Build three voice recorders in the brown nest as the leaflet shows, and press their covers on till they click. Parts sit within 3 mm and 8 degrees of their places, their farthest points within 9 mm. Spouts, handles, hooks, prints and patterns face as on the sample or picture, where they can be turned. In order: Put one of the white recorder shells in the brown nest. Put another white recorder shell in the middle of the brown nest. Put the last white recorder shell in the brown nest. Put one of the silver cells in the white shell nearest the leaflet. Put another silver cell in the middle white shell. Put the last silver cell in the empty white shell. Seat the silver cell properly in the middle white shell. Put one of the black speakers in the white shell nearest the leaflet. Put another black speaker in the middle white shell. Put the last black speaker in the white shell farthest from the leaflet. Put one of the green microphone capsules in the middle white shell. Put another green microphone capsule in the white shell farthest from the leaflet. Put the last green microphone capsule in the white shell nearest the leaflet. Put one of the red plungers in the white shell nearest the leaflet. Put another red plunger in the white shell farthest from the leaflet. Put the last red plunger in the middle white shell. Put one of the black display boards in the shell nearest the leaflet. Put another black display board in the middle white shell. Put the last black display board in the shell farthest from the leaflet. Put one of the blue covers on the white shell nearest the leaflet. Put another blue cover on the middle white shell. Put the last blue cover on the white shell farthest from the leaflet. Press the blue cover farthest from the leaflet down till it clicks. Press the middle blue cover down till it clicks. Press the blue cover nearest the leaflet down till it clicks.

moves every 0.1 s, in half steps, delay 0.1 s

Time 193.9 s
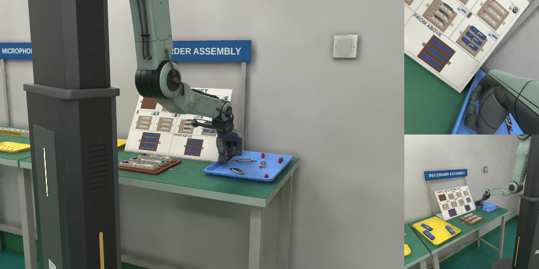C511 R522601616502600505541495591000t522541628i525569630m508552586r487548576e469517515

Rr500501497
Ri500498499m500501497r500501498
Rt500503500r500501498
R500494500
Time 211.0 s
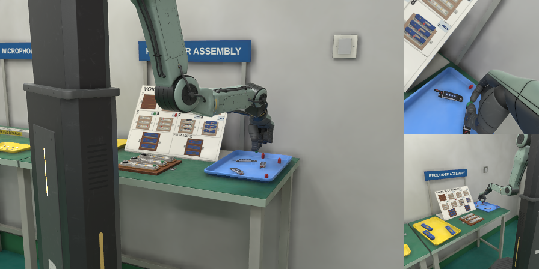C511 R548589616503600505541494591000t523542628i525567631m508553580r487550572e479527521

R378502480
R378502488502500500500
R378504496i500497499
R378502504
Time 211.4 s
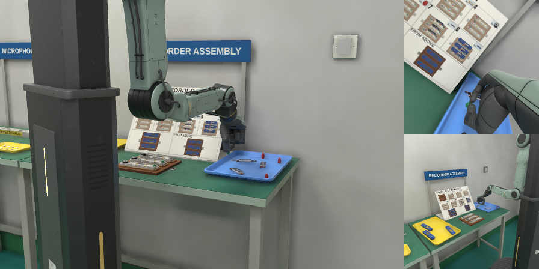C511 R521589611504600506541493591000t522543629i525567631m508553580r487551571e464530507

R382502512t500504499
R386502517
R388502519
R388504521
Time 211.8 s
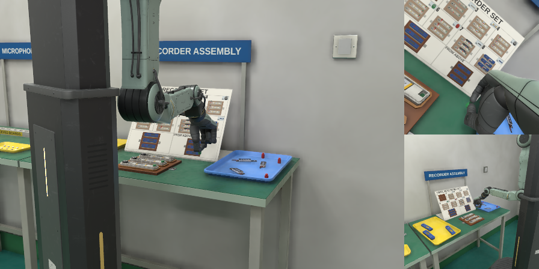C511 R495589613504600506541493591000t522543629i525567631m508553580r487551571e461530498

R402512521
R422524519
R450528511
R478524504
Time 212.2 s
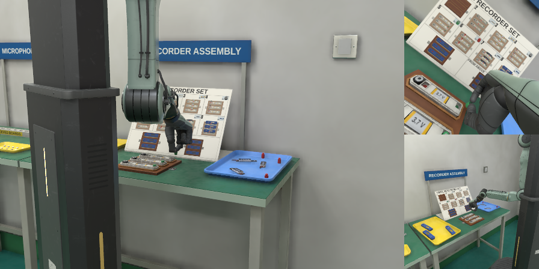C511 R474592618504600506541493591000t522543629i525567631m508553580r487551571e463530499

R494514502t501503498
Rr500499501
Rm500500501
Rt500501500r500499502
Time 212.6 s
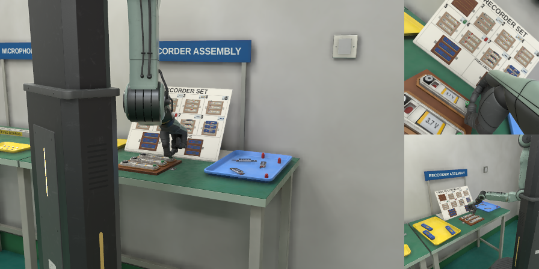C511 R471595618503600506541493591000t523545628i525565630m508553580r487550571e463530500

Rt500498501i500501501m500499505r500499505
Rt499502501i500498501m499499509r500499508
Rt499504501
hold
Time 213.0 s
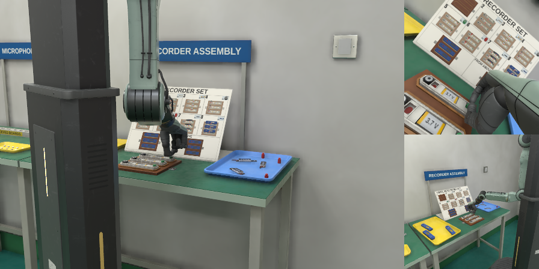C511 R471595618503600506541493591000t523545628i525565631m508552585r487549576e463530500

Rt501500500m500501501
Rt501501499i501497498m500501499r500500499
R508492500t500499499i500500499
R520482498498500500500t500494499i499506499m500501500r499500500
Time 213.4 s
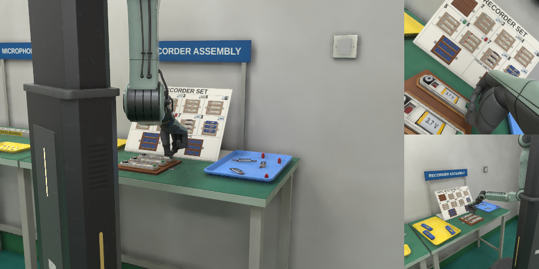C511 R471595618503600506541493591000t522547629i525563631m508552589r487549579e463530500

R546474495496500502500t500490501i498511500m500500501r500500501
R574472493494500504500t500491500i499511500
R588480493494500504500
R586494493494500502500
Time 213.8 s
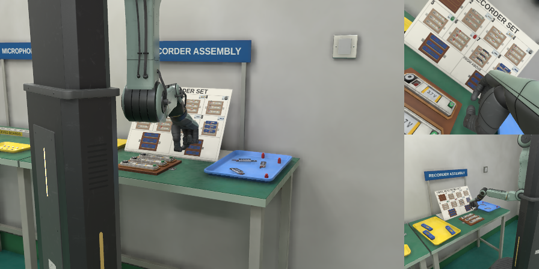C511 R481590617501600503541496591005t522539629i524573631m508553590r487548580e462530500

R562506493
R534512496498500500500
R512508498
R502502500
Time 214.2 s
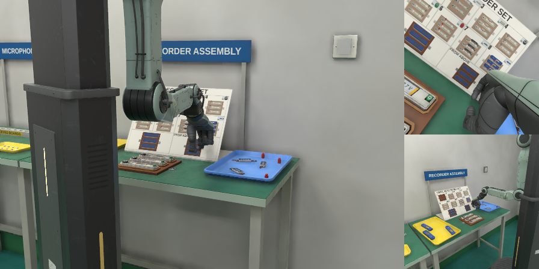C511 R495591616499600500541500591008t522537628i524576631m508553590r487549580e462530503

R500502500
hold
hold
hold
R506492496
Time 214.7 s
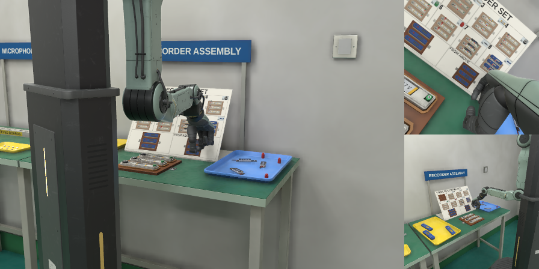C511 R495591616500600500541500591008t522537628i524576631m508553590r487549580e462530504

R518486490
R544490481
R570496473
R594498473502500498500
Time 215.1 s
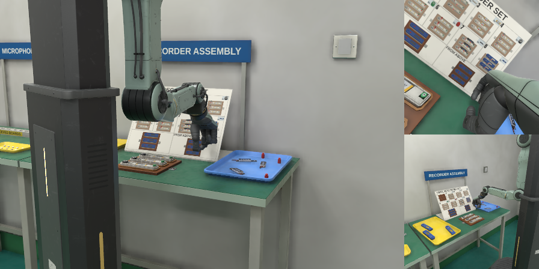C511 R500589613500600500541500591008t522537628i524576631m508553590r487549580e462530503

R610500481
R616500494
R616500506502500498500
R616500516
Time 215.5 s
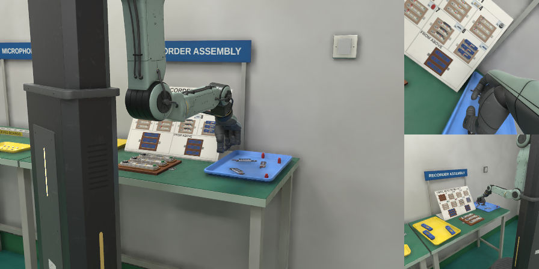C511 R520589609500600502541499591008t522537628i524576631m508553590r487549580e466530508

R616500520
R614498525502502498500
R612498529
R610500527502500496500
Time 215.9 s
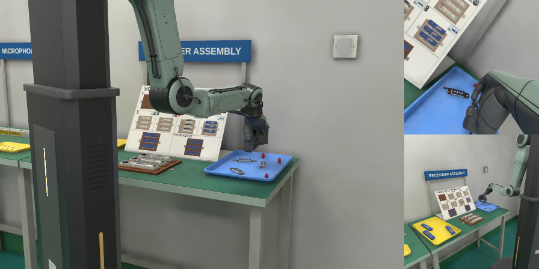C511 R549589614500600503541497591008t522537628i524576631m508553590r487549580e480527522

R606502523
R586514515502500498500
R562524507
R534526502
